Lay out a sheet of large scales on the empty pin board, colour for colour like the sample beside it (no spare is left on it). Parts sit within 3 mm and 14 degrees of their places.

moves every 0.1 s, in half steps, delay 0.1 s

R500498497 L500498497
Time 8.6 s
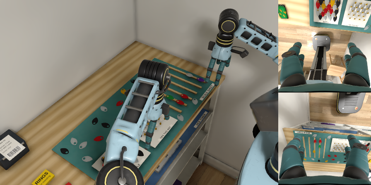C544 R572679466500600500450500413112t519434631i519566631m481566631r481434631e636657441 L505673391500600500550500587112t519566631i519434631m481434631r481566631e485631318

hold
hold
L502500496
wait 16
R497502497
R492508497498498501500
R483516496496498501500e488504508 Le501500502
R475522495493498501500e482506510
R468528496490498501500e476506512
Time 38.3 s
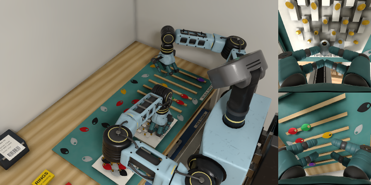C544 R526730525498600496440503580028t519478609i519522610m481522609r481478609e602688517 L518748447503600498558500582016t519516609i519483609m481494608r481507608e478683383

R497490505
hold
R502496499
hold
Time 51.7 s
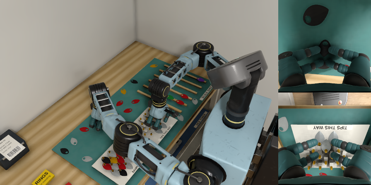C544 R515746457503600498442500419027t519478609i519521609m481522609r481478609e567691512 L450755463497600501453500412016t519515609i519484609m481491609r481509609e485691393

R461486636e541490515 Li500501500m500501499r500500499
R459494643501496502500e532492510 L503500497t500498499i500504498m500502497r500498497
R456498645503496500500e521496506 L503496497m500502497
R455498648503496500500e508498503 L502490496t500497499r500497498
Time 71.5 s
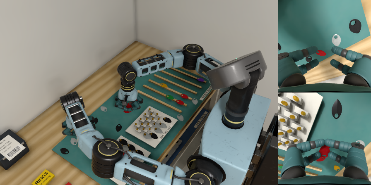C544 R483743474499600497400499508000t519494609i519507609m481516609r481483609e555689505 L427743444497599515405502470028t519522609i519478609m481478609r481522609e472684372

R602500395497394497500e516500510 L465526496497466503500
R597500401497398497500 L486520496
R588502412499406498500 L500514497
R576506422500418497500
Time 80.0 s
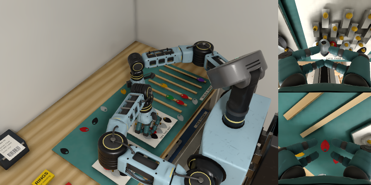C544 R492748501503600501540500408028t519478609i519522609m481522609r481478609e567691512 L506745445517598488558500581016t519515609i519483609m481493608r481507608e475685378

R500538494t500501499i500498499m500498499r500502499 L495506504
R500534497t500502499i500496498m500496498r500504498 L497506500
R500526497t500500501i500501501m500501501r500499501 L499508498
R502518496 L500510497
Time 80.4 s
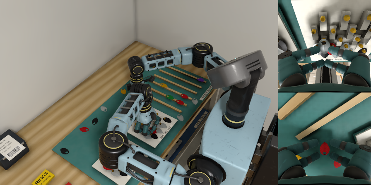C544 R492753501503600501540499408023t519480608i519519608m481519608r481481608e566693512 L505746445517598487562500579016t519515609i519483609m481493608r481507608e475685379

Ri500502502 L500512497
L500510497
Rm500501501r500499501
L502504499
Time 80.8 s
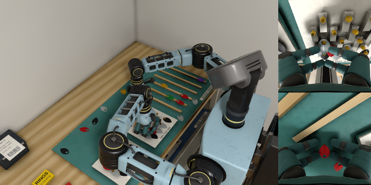C544 R492755501503600501540500408024t519480609i519520609m481519608r481481608e566694512 L505748445516598487562500579016t519515609i519483609m481493608r481507608e475686379

Rr500498501
Rm500502502r500498502
hold
R502502499
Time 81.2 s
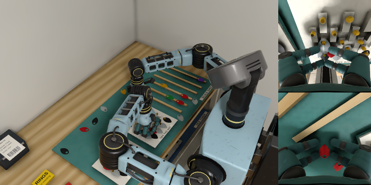C544 R492755501503600501540500408024t519480609i519520609m481519608r481481608e566694512 L505748445516598487562500579016t519515609i519483609m481493608r481507608e475686379

Rt500505500i500495500m500496501r500504501 Lt500499500i500503498r500499500
L500498497i500501499m500501500r500499500
Ri500495500r500504501 L500496497t500501500i500499500m500499500r500501500
R502502499502498499500t500505500i500495500m500495500r500505500 Lt500504500i500496500m500497500r500503500
Rt500505500i500495500m500495500r500505500 L500492497t500506500i500494500m500494500r500506500
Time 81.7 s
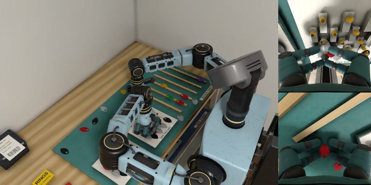C544 R492755501503600501540500408015t519485609i519516609m481516609r481483609e566694512 L505748445516598487562500579017t519515609i519483609m481493609r481507608e475686379

Rt500505500i500495500m500499500r500500501 L498476494t500506500i500494500m500486500r500514500
Rt500505500i500495500m500500499r500500499 L491458484501500502500i500497500
Rt500505500i500495500m500500499r500500499 L472446455505500506500
Rt500505500i500495500 L451446424509500511500m500495500r500505500
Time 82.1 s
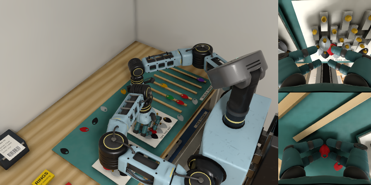C544 R492755501503600501541500409004t519490609i519511609m481516609r481484609e566694512 L505745445516598487562500579028t519521609i519477610m481483609r481518609e475685378

Rt500504500i500495500 L432458395512500514500
Rt500500499i500499498m500498499r500502499 L424472380513500515500e464474360
R500500497i500499498 L423482379510500515500
R500498497m500498499 L428488385510500515500
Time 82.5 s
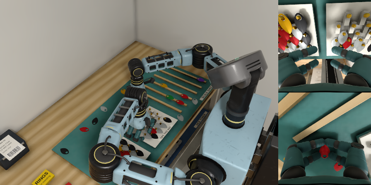C544 R492755501503600501541500409000t519494609i519507610m481516608r481483608e566694512 L496738431510599493562499579029t519522609i519477610m481478609r481522609e469680362

R502492499 L438490400508502512500
R503482497500502500500t500501499i500498498m500496498r500504498 L448494418506502510500
R503464495500504500500 L462496440504500507500
R507446486500508500500 L475498458502500506500
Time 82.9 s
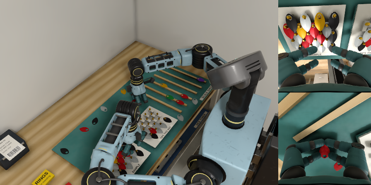C544 R492754501503600501541500409000t519493608i519507608m481516608r481483608e566694512 L485737415503600499562499578029t519522609i519477610m481478609r481522609e468679341

R518434456500526500500i500500499m500498499r500502499e503472503 L486500475
R532432420500548500500e508472503 L494500487
R545448383500572500500e508480503
R551470359500586500500i500499500e500490500
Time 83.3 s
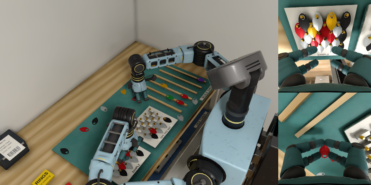C544 R494746496503600501530500405000t519493608i519507608m481516608r481483608e567690512 L482736410500600500562500578029t519522609i519477610m481478609r481522609e469680335

R555488348499594498500i500497499m500496498r500504498e488498495
R555498346499596498500e475502490
R551502357499590498500i500499499m500498499r500502499e471502488
R544506373499580498500e466502484
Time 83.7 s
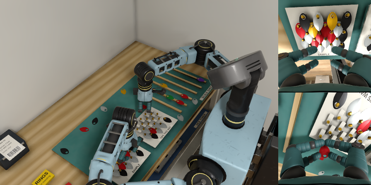C544 R502742474503600500483501402000t519493608i519507608m481516608r481483608e567689512 L482736410500600500562500578029t519522609i519477610m481478609r481522609e469680335

R535512399497562500500
R525518424497546500500i500499500
R517520452497528500500
R510518475i500499500
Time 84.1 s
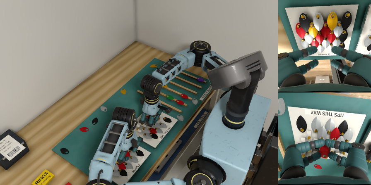C544 R508743456502600499447501415000t519493608i519507608m481516608r481483608e562689510 L482736410500600500562500578029t519522609i519477610m481478609r481522609e469680335

R505512490
hold
hold
hold
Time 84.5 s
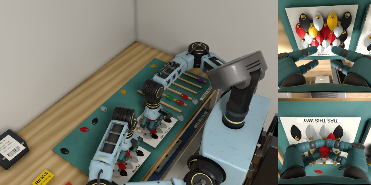C544 R509746453503600499442500418000t519493608i519507608m481516608r481483608e561690509 L482736410500600500562500578029t519522609i519477610m481478609r481522609e469680335

R502500499
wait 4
L503500500
hold
hold
R503504500
R504510502 L503498500
R504514502
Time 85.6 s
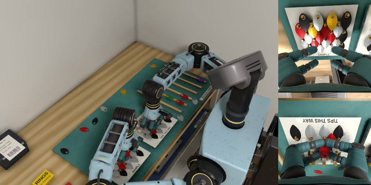C544 R509746453503600498442500418000t519493608i519507608m481516608r481483608e561691509 L482737410500600500562500578029t519522609i519477610m481478609r481522609e469680335

R503516500
R503514500
R503512500
R503508500
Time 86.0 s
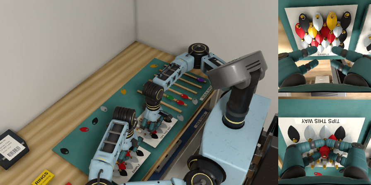C544 R510749454503600498442500418000t519493608i519507608m481516608r481483608e561692509 L482736410500600500562500578029t519522609i519477610m481478609r481522609e469680335

hold
hold
R502500499
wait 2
R502498499t500499501i500501500
R502496499t500493501i500506500m500501500r500499500
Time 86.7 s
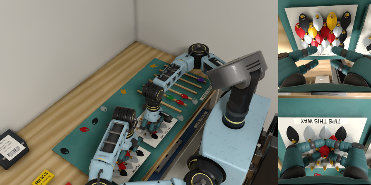C544 R510750454503600498442500418000t519493608i519507608m481516608r481483608e561692509 L482736410500600500562500578029t519522609i519477610m481478609r481522609e469680335

Rt500487502i500512501m500505501r500496501
R500492500t500486501i500513501m500506501r500495501
R498478504500502500500
R493462516500506500500i500506500r500497500
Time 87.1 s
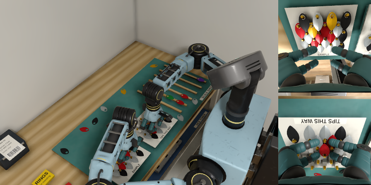C544 R510749454503600498442500418021t519481610i519518609m481520609r481480609e561692509 L482736410500600500562500578029t519522609i519477610m481478609r481522609e469680335

R476460546500514500500
R458468578500522500500
R443480606500528500500
R435490621500532500500e508494506
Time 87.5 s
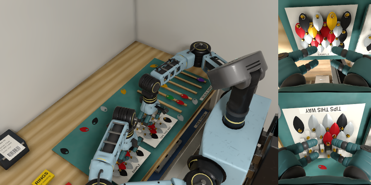C544 R505743461503600498436500423028t519478609i519522609m481522609r481478609e563690510 L482736410500600500562500578029t519522609i519477610m481478609r481522609e469680335

R430496628501534502500e500494500
R430498631501536502500e490494495
R430498631501536502500e478496490
R430498631501536502500e469498485
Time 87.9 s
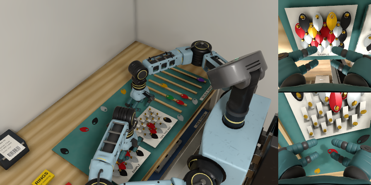C544 R494743481503600497423500436028t519478609i519522609m481522609r481478609e564689511 L482736410500600500562500578029t519522609i519477610m481478609r481522609e469679335

R429500629503534500500e459500477
R432500626504534502500e448498470
R438504616504532502500
R447510601503528503500 L502500499
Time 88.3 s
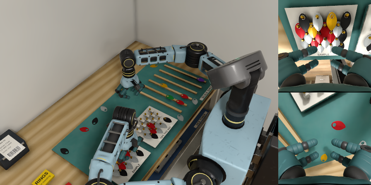C544 R482743501503600496413501451028t519478609i519522609m481522609r481478609e558689508 L482736410500600500562500578029t519522609i519477610m481478609r481522609e469679335

R458520578501522502500
R472528553501514502500
R485528531
R493522514504504502500
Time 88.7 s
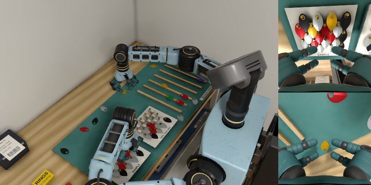C544 R475746513502600495408500462028t519478609i519522609m481522609r481478609e550690502 L482737410500600500562500578029t519522609i519477610m481478609r481522609e469679335

R498514504
hold
hold
hold
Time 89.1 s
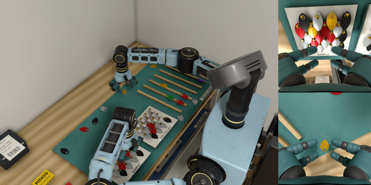C544 R474748514502600497407500463028t519478609i519522609m481522609r481478609e549691500 L482737410500600500562500578029t519522609i519477610m481478609r481522609e469679335

hold
R502516499500506500500t500501500i500499500m500499500r500501500
R502530499500512500500t500503498i500497498m500496498r500503498
R502538499t500501500i500499500m500499500r500501500
R503534500t500502499i500497499m500497499r500503499
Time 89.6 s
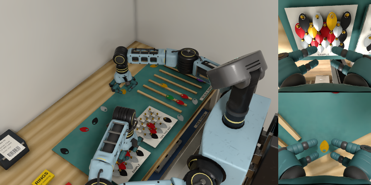C544 R474750514502600497406500465026t519479609i519521609m481521609r481479609e549692500 L482737410500600500562500578029t519522609i519477610m481478609r481522609e469679335

R503526500t500500501i500500501m500500501r500500501
R503518500
hold
Rm500501500
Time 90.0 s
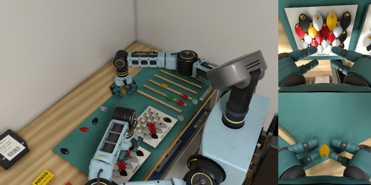C544 R474755514502600497405500468024t519480609i519520609m481520609r481480609e548694500 L482737410500600500562500578029t519522609i519477610m481478609r481522609e469679335

hold
hold
Rt500505500i500495500m500496501r500504501
hold
Rt500505500i500495500r500505501
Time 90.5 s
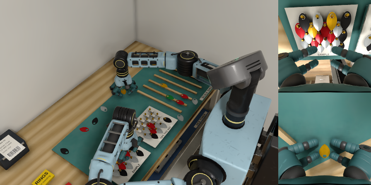C544 R474755514501600497405500468023t519480609i519520609m481520608r481480609e548695500 L482737410500600500562500578029t519522609i519477610m481478609r481522609e469679335

Rt500505500i500495500m500495500r500505500
Rt500505500i500495500m500495500r500505500
Rt500505500i500495500m500500501r500501500
R503504497t500505500i500495500m500500499r500500499
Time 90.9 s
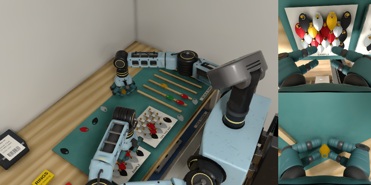C544 R474755514501600498405500468010t519487609i519514609m481516609r481484609e548695500 L482737410500600500562500578029t519522609i519477610m481478609r481522609e469679335

Rt500505500i500495500m500500499
Rt500505500i500495500
Rt500504500i500495500r500500501
Rt500501499i500499499m500499500r500502500
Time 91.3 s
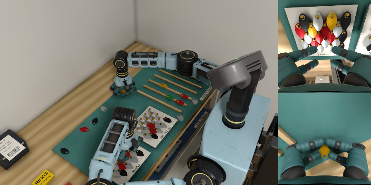C544 R474755514501600497405500468000t519493610i519508609m481516608r481483608e548695500 L482737410500600500562500578029t519522609i519477610m481478609r481522609e469679335

Rt500501497i500497496m500496498r500504498
hold
R503500497t500503498i500496497m500495498r500505498
R503494497
R503488497i500497499
R503474495t500502499
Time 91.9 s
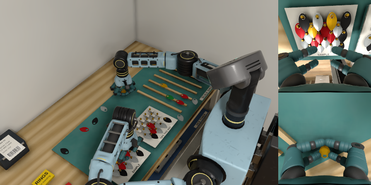C544 R474755514501600497405500468000t519495608i519507608m481516609r481484609e548695500 L482737410500600500562500578029t519522609i519477610m481478609r481522609e469679335

R506458492500498500500
R514444473500492500500t500501500i500498500m500497499r500503499
R527436445500484500500i500498499e532468528
R541442412500476500500t500500499i500499499
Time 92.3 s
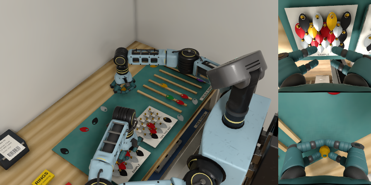C544 R475749512501600497406500466000t519494609i519507609m481516609r481484609e549693501 L482737410500600500562500578029t519522609i519477610m481478609r481522609e469679335

R553460389500468500500
R560480373499464498500
R563494367499462498500
R563498365499462498500
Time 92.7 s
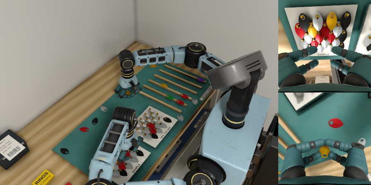C544 R482743496501600498413500451000t519494608i519507608m481516609r481484609e557689507 L482736410500600500562500578029t519522609i519477610m481478609r481522609e469680335

R563500365497460500500e513502510
R563500365496460498500e503500503
R562500366497460497500t500502500i500498499e495498497
R558500374499464498500e485500492
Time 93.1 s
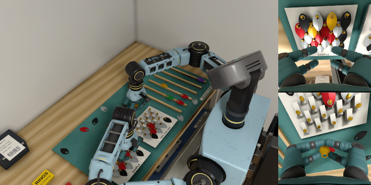C544 R492743475502600498425500434000t519494608i519507608m481516609r481484609e561689509 L482737410500600500562500578029t519522609i519477610m481478609r481522609e469680335

R552502385499468498500e481502490
R543504403499472498500e480502488
R536508422499478498500t500501499i500499499
R527510445499484498500
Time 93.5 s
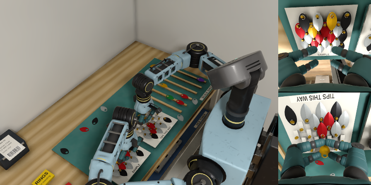C544 R500743458502600499438501422000t519494609i519507609m481516609r481484609e558689508 L482736410500600500562500578029t519522609i519477610m481478609r481522609e469680335

R517512467t500500499
R508510485
R503508495
Rt500501499
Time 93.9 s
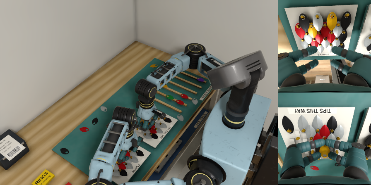C544 R503745453503600499442501419000t519494609i519507608m481516609r481484609e556690506 L482737410500600500562500578029t519522609i519477610m481478609r481522609e469679335

Ri500498499
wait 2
R501502502
R500508503
R500512503
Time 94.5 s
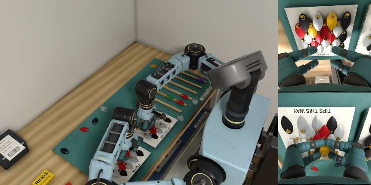C544 R503745453503600499442501419000t519494608i519507608m481516609r481484609e556690506 L482737410500600500562500578029t519522609i519477610m481478609r481522609e469679335

R501516502
R503516500
R503516500
hold
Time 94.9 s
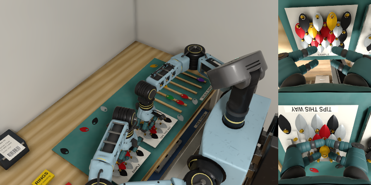C544 R502748453503600499442500419000t519494608i519507608m481516609r481484609e556691506 L482737410500600500562500578029t519522609i519477610m481478609r481522609e469679335

hold
hold
R502500499
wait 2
R502498499t500500499i500500499
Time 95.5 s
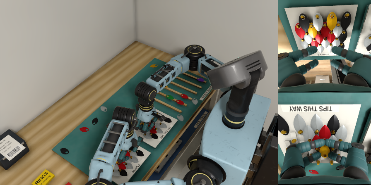C544 R502749453503600499442500419000t519494608i519507608m481516609r481484609e556692506 L482737410500600500562500578029t519522609i519477610m481478609r481522609e469679335

R502496499t500494501i500506501m500501499r500499499
Rt500487501i500513501m500504500r500496500
R503492500t500485501i500514501m500506500r500494500
R503474500
R504454505t500495500
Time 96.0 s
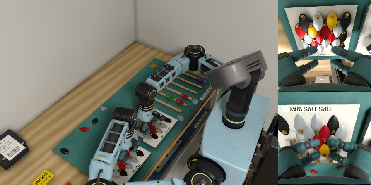C544 R502748453503600499442500419021t519481609i519518609m481520609r481480609e556692506 L482737410500600500562500578029t519522609i519477610m481478609r481522609e469679335

R506440513503500503500
R508436522
R509450526504500505500
R508466525
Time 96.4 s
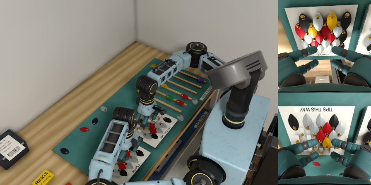C544 R503740455501600499442500418028t519478609i519522609m481522609r481478609e558689507 L482737410500600500562500578029t519522609i519477610m481478609r481522609e469679335

hold
R502492509
hold
hold
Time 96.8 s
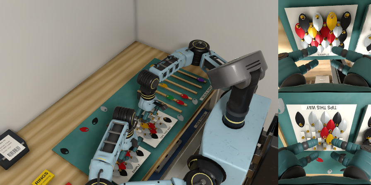C544 R503737458500600500442500419028t519478609i519522609m481522609r481478609e560687509 L482737410500600500562500578029t519522609i519477610m481478609r481522609e469679335

hold
B500500499
B500500493
B500501480
B500502465
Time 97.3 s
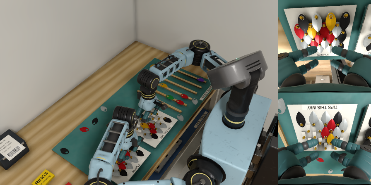C544 R504737459501600500441501419028t519478609i519522609m481522609r481478609e561687509 L482737411500600500563500578029t519522609i519477610m481478609r481522609e468679336

B500502451
B500502440
B500502432
B500503426
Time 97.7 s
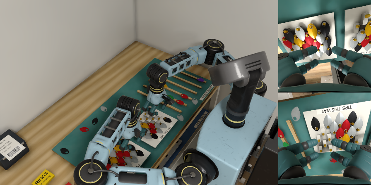C544 R515737469501600500430501429028t519478609i519522609m481522609r481478609e576687510 L486737425500600500574500567029t519522609i519477610m481478609r481522609e462679350

B500503424
B500503424
B500503429
B500503436
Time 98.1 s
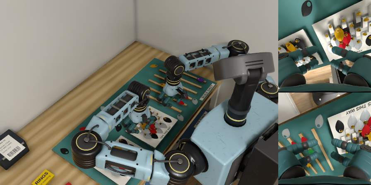C544 R533737480501600500416501446028t519478609i519522609m481522609r481478609e602687507 L496737444500600500587500549029t519522609i519477610m481478609r481522609e456679376

B500502446
B500502457
B500501471
B500500486
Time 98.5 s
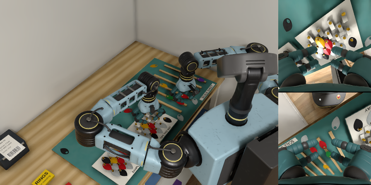C544 R547737485500600500409500459028t519478609i519522609m481522609r481478609e620687501 L504737455500600500593500536029t519522609i519477610m481478609r481522609e454679395

R500498497
hold
hold
hold
